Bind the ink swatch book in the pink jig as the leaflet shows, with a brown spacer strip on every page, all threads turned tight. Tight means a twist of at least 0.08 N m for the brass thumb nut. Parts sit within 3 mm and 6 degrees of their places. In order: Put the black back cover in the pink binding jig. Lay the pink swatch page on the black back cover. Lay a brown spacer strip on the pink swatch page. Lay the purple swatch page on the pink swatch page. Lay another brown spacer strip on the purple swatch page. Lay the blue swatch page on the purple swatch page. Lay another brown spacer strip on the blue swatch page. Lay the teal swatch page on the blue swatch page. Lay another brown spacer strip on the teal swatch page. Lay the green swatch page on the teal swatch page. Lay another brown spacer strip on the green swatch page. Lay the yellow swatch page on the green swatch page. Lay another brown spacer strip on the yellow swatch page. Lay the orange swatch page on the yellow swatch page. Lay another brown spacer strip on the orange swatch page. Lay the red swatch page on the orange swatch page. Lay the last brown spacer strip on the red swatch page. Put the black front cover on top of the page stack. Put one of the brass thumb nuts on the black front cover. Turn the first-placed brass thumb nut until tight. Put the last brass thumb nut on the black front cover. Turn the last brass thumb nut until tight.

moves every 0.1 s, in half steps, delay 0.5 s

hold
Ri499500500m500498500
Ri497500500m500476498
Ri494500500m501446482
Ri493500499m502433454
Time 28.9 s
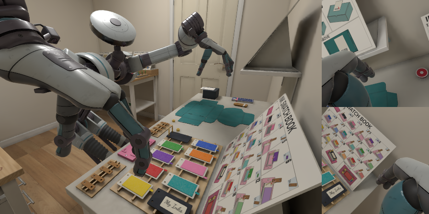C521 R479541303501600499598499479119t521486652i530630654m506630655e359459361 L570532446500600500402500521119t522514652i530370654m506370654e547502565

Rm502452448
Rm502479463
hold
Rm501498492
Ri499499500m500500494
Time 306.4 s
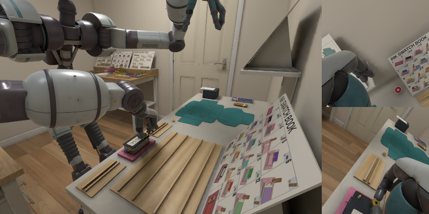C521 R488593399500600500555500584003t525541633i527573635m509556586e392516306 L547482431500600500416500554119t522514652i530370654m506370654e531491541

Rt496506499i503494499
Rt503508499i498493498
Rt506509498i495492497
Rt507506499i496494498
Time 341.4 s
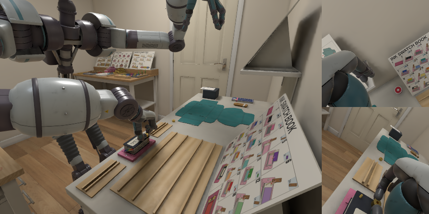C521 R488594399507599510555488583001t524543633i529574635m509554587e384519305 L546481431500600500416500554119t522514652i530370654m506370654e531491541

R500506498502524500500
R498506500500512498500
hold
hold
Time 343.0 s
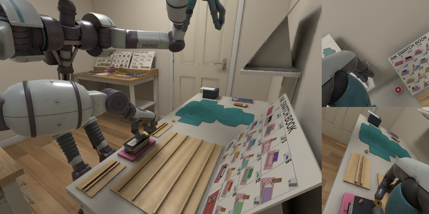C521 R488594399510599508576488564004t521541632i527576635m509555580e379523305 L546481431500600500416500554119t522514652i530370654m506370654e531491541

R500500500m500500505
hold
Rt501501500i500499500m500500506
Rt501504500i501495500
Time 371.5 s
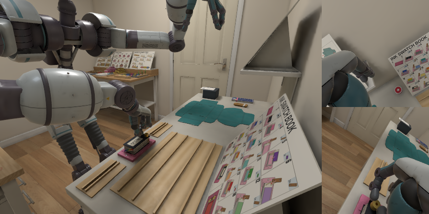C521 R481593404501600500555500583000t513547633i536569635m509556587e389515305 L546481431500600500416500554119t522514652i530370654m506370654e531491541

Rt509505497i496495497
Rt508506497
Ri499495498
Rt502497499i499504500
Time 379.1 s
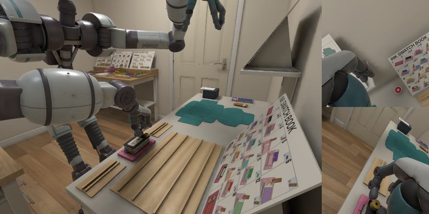C521 R481593404500600500555500583000t512546633i538570635m509556587e389515305 L546481431500600500416500554119t522514652i530370654m506370654e531491541

Rt509504497i495496497
Rt509505497i495496497
Rt508506497
Rt507506497
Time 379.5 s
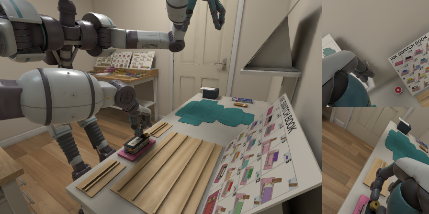C521 R481593404501600500555500583000t514546633i535569635m509556587e389515305 L546481431500600500416500554119t522514652i530370654m506370654e531491541

Rt503499500i499501500
Rt502496500i499505500
Ri499506500
Rt498497499i502504500
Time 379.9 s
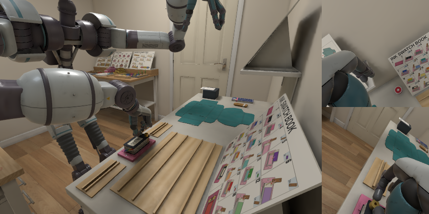C521 R482593404500600500555500583001t521542633i529572635m509556587e389515305 L547482431500600500416500554119t522514652i530370654m506370654e531491541

Rt492500499i507500500
Rt487503500i510496500
Rt488505500i510494500
Rt493506500i505494500
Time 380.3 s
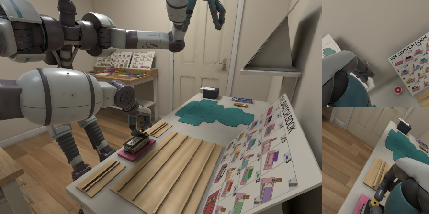C521 R481593404500600500555500583004t525540633i527574635m509556587e389515305 L546482431500600500416500554119t522514652i530370654m506370654e531491541

Rt501507499i500494499
Rt505508499i495492498
Rt506508498i495492497
Rt505504499i496495498
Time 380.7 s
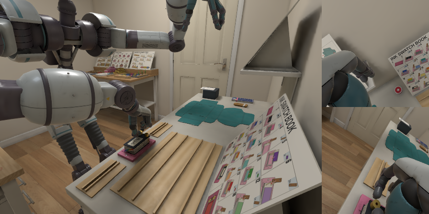C521 R481593404500600500555500583007t518539633i534576635m509556587e389515305 L546481431500600500416500554119t522514652i530370654m506370654e531491541

Rt507504498
Ri496496497
Rt508504498i495496497
Rt508504497i495496496
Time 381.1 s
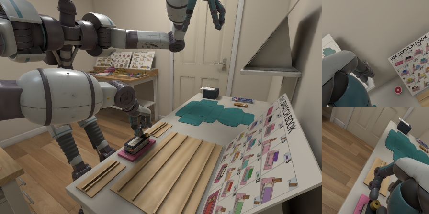C521 R481593404500600500555500583000t514546632i537569635m509556587e389515305 L546481431500600500416500554119t522514652i530370654m506370654e531491541

Rt509505497i496495496
Rt509505497i497495497
hold
hold
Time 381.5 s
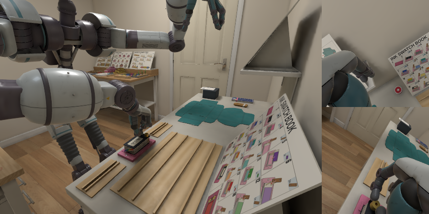C521 R481593404501600500555500583000t515545633i535570636m509556587e389515305 L546481431500600500416500554119t522514652i530370654m506370654e531491541

Rt502498499i499503500
Rt501495499i499506500
Rt499496500i500505500
Rt494498500i504502500
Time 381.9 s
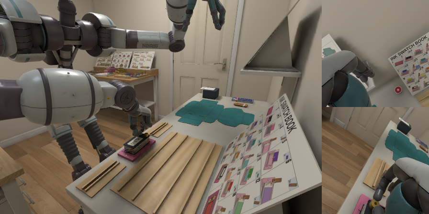C521 R482593404500600500555500583001t522542633i529572635m509556587e389515305 L546482431500600500416500554119t522514652i530370654m506370654e531491541

Rt489502500i509498500
Rt488505500i512495500
Rt491506500i508494500
Rt498506500i502494499
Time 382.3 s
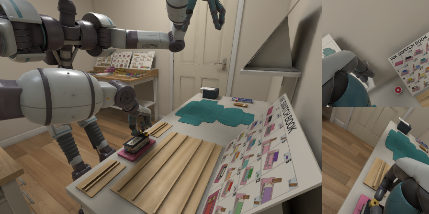C521 R481593404500600500555500583005t525540633i527575635m509556587e389515305 L546482431500600500416500554119t522514652i530370654m506370654e531491541

Rt504508499i497493498
Rt507508498i495492497
Rt506505499
Rt506504499i496495498
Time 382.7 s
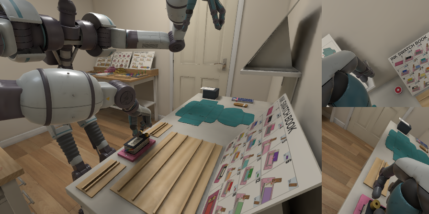C521 R481593404500600500555500583005t515540633i536575635m509556587e389515305 L546481431500600500416500554119t522514652i530370654m506370654e531491541

Rt507503498i496496497
Rt507503497i495496497
Rt509503497i495496497
Rt509504497i495496497
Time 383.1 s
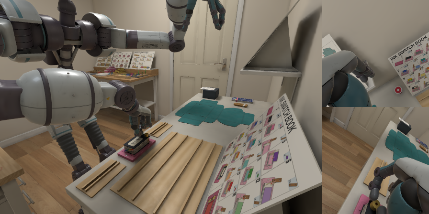C521 R481593404501600500555500583000t514547633i537569635m509556587e389515305 L546481431500600500416500554119t522514652i530370654m506370654e531491541

Rt510505497i496496497
Ri497496498
R498502500t507506497
Rt503499500i499502501
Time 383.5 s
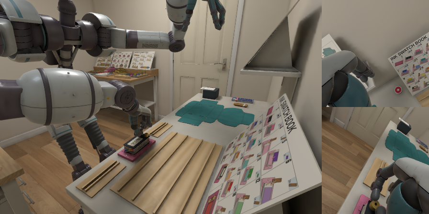C521 R482593404501600500555500583000t515545633i534570635m509556587e389515305 L547482431500600500416500554119t522514652i530370654m506370654e531491541

Rt501495500i499506501
Ri499506500
Rt497497500i503504500
Rt492500500i508500500
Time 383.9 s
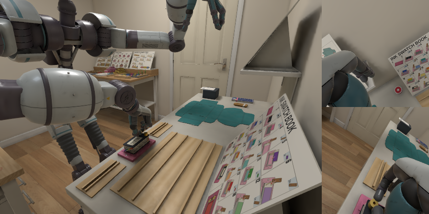C521 R482593404500600500555500583001t523542633i528571635m509556587e389515305 L546482431500600500416500554119t522514652i530370654m506370654e531491541

Rt488504500i511496500
Rt489505500i510494500
Rt494506499i504494499
Rt501507499i498493498
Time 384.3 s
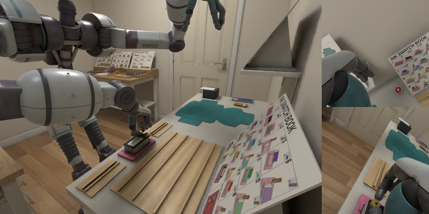C521 R481593404500600500555500583007t525539633i526576635m509556587e389515305 L546482431500600500416500554119t522514652i530370654m506370654e531491541

Rt506509498i495492497
Rt507506499
Ri497495498
Rt506504499i496496498
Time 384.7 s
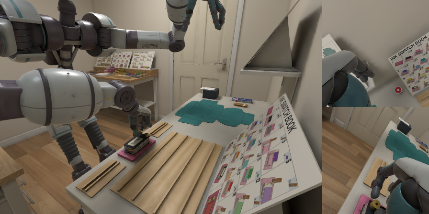C521 R481593404500600500555500583004t513541633i538574635m509556587e389515305 L546481431500600500416500554119t522514652i530370654m506370654e531491541

Rt507503498
Rt508503497i495496497
Rt509504497i495496497
Rt509505497i495496497
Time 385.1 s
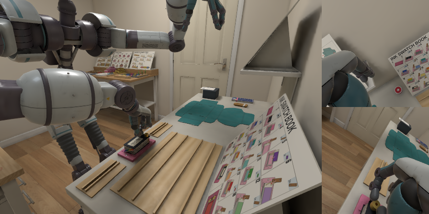C521 R481593404501600500555500583000t514546633i537569635m509556587e389515305 L546481431500600500416500554119t522514652i530370654m506370654e531491541

Rt509506497
Rt508506497
Rt504499500i499501500
Rt502497500i499504500
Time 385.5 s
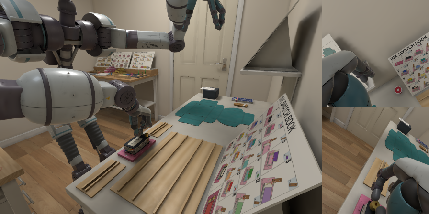C521 R482593404501600500555500583000t516544633i533570635m509556587e389515305 L546482431500600500416500554119t522514652i530370654m506370654e531491541

Rt501496500i499506500
Rt499497500i501504500
Rt493499500i505501500
Rt488502500i510497500
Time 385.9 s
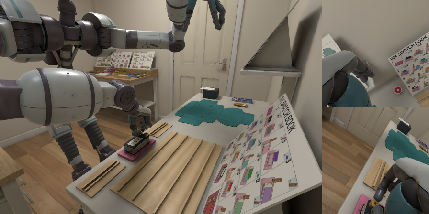C521 R481593404500600500555500583001t524542633i528572635m509556587e389515305 L546481431500600500416500554119t522514652i530370654m506370654e531491541

Rt487505500i511495500
Rt492506499i507494499
Rt499507499i501494499
Rt505508498i496492498
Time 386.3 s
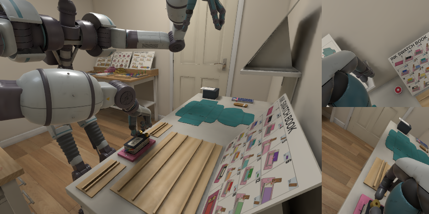C521 R481593404500600500555500583008t526538633i527577635m509556587e389515305 L547482431500600500416500554119t522514652i530370654m506370654e531491541

Rt507508498i495492498
Rt506505499i496495498
Rt506504499
Rt507504498i496496497
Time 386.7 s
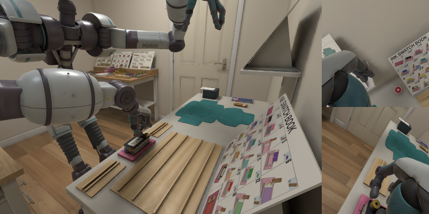C521 R481593404500600500555500583002t512542633i539573635m509556587e389515305 L546481431500600500416500554119t522514652i530370654m506370654e531491541

Rt508504498i495496497
Rt509504497
Rt509504497i495495497
Rt509505497i496495497
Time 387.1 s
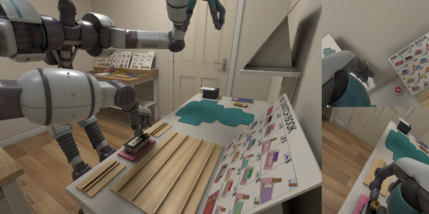C521 R481593404501600500555500583000t514546633i537569635m509556587e389515305 L546481431500600500416500554119t522514652i530370654m506370654e531491541

hold
Rt506507496
Rt502498499i499503500
Rt501496499i499506500
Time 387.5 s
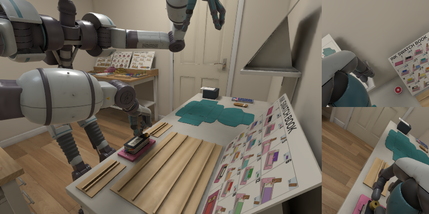C521 R482593404501600500555500583000t518544634i532571636m509556587e389515305 L546482431500600500416500554119t522514652i530370654m506370654e531491541

hold
Rt496497500i504503500
Rt490501500i508499500
Rt487504500i511496500
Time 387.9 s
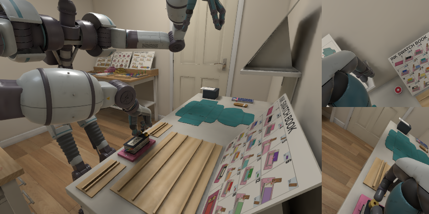C521 R482593404500600500555500583002t524542634i527572635m509556587e389515305 L546482431500600500416500554119t522514652i530370654m506370654e531491541

Rt490506500i509494500
Rt497506500i504494499
Rt503508499i498492498
Rt506509498i495492497
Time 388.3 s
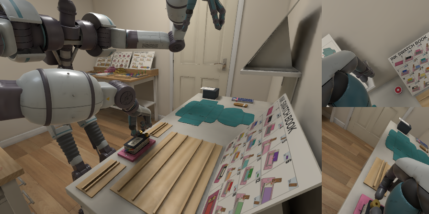C521 R481593404500600500555500583008t524538633i527577635m509556587e389515305 L546481431500600500416500554119t522514652i530370654m506370654e531491541

Rt506506499i495494498
Rt506504499
hold
Rt507503498i496496497
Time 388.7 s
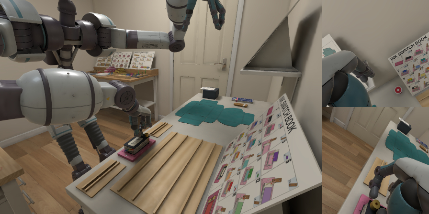C521 R481593404500600500555500583000t512543633i539572635m509556587e389515305 L546481431500600500416500554119t522514652i530370654m506370654e531491541

Rt508503497i495496497
Rt510503497i495496497
Rt510504497i496496497
Rt509505497i497496498
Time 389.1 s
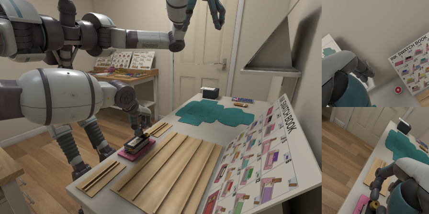C521 R481593404501600500555500583000t514547633i536569635m509556587e389515305 L546481431500600500416500554119t522514652i530370654m506370654e531491541

Rt507506497
Rt503499499i498502500
Rt502496499i499505500
Rt501495500i499506500
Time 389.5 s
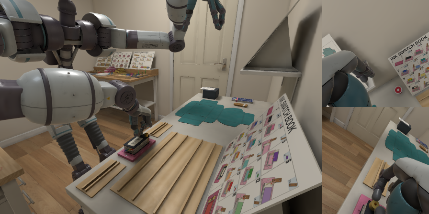C521 R482593404501600500555500583000t518543633i531571635m509556587e389515305 L547482431500600500416500554119t522514652i530370654m506370654e531491541

Rt498497500i502504500
Rt492500500i507500500
Rt488503500i511497500
Rt488505500i511495500
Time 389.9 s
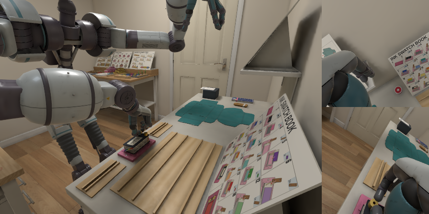C521 R481593404500600500555500583002t525542633i527572635m509556587e389515305 L546482431500600500416500554119t522514652i530370654m506370654e531491541

Rt493506500i505494500
Rt500507499i499493499
Rt505508499i495492498
Rt506508498i495492497
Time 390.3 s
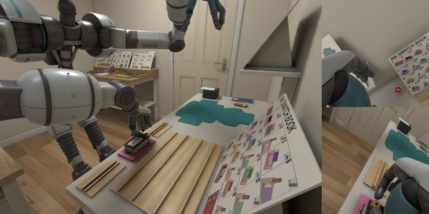C521 R481593404500600500555500583008t523538633i529577635m509556587e389515305 L546481431500600500416500554119t522514652i530370654m506370654e531491541

Rt506504499i496495498
hold
Rt508503498i496496497
Rt508504498i495496497
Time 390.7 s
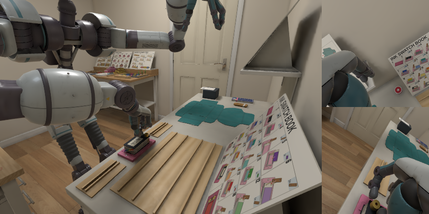C521 R481593404500600500555500583000t512544633i539570635m509556587e389515305 L546481431500600500416500554119t522514652i530370654m506370654e531491541

Rt509504497
Rt509505497i496496497
Rt508506497i496495497
Rt507506497
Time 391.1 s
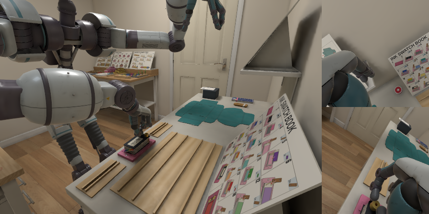C521 R481593404501600500555500583000t514546633i536569636m509556587e389515305 L546481431500600500416500554119t522514652i530370654m506370654e531491541

hold
Rt502497500i499503500
Rt501495500i499506500
Rt499496500i500506500
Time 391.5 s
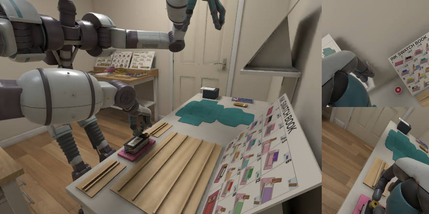C521 R481593404500600500555500583001t520543633i531572636m509556587e389515305 L546482431500600500416500554119t522514652i530370654m506370654e531491541

Rt495498500i505503500
R500500500t489502500i509498500
Rt487505500i511495500
Rt491506499i508494499
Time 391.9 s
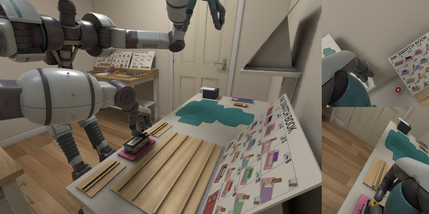C521 R481593404500600500555500583002t525542633i527572635m509556587e389515305 L546482431500600500416500554119t522514652i530370654m506370654e531491541

Rt498507499i502494499
Rt504508498i497493498
Rt506508499i495492498
Rt506505499i496494498
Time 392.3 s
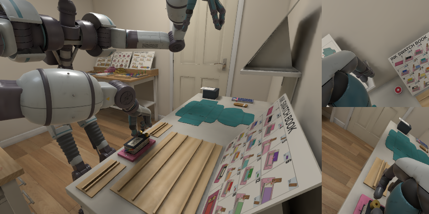C521 R481593404500600500555500583008t520538633i532577635m509556587e389515305 L546481431500600500416500554119t522514652i530370654m506370654e531491541

Rt506504499i496495498
Rt507503498i496496497
Rt508503498i496496497
Rt509504497i496496496
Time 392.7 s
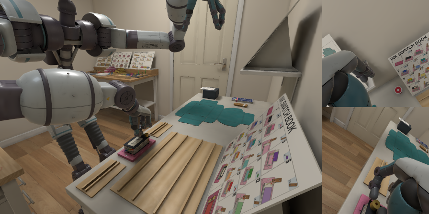C521 R481593404500600500555500583000t513546632i538569634m509556587e389515305 L546481431500600500416500554119t522514652i530370654m506370654e531491541

Rt509504497i496496497
Rt509505497i496495497
Rt508506497i497495498
hold
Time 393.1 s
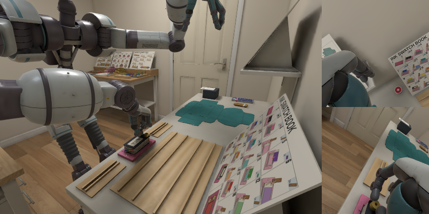C521 R481593404501600500555500583000t515546633i535570636m509556587e389515305 L546481431500600500416500554119t522514652i530370654m506370654e531491541

Rt503499499i499502500
Rt502496499i499505500
Rt501495500i499505500
Rt497497500i502503500
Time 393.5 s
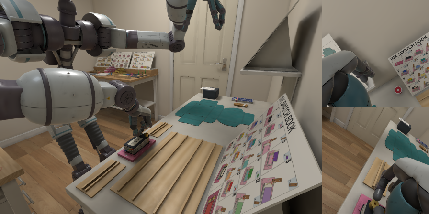C521 R482593404500600500555500583001t521542633i530572635m509556587e389515305 L547482431500600500416500554119t522514652i530370654m506370654e531491541

Rt491500500i507500500
Rt487504500i511496500
Rt489505500i511495500
Rt495506500i505494500
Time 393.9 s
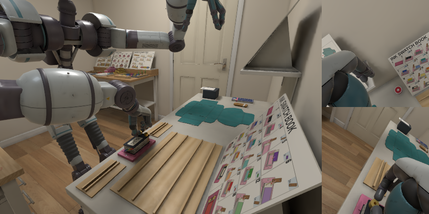C521 R481593404500600500555500583004t525541633i527574635m509556587e389515305 L546482431500600500416500554119t522514652i530370654m506370654e531491541

Rt502507499i499493498
Rt506509498i495492497
Rt507506499i495493498
Ri496495498
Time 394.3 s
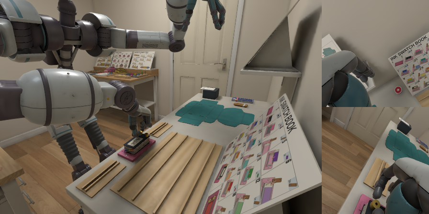C521 R481593404500600500555500583007t517539633i534576635m509556587e389515305 L546481431500600500416500554119t522514652i530370654m506370654e531491541

Rt507504499i496496498
Rt507504498i495496497
Rt508504497
Rt508504497i495496497
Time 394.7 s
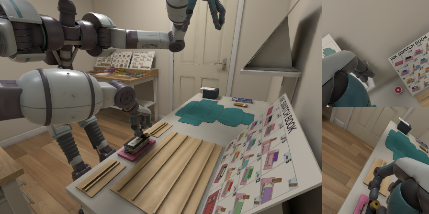C521 R481593404501600500555500583000t514546632i538569634m509556587e389515305 L546481431500600500416500554119t522514652i530370654m506370654e531491541

Rt509505496i496495496
Rt508506497i496495497
Rt507506497
Rt503499500i498501500
